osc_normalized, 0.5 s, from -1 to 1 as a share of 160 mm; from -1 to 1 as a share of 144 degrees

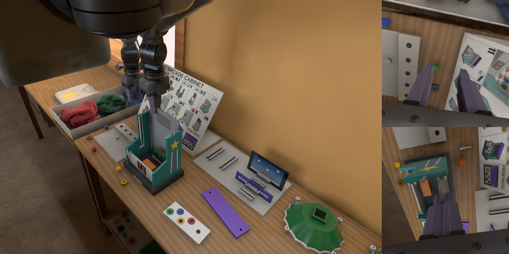R 318 59 253, 0 -1 -100, 100 1 0, 4. L 403 333 141, 0 -1 -100, 100 0 0, 38. Base. Camera -122 -534 728, 58 55 -60, 71 -70 6

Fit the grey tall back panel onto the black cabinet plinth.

[0.004, -0.002, -0.237, 0.002, 0.000, 0.000, 1.00, 0.000, 0.000, 0.000, 0.000, 0.000, 0.000, 0.19, 0.000, 0.000, 0.000]
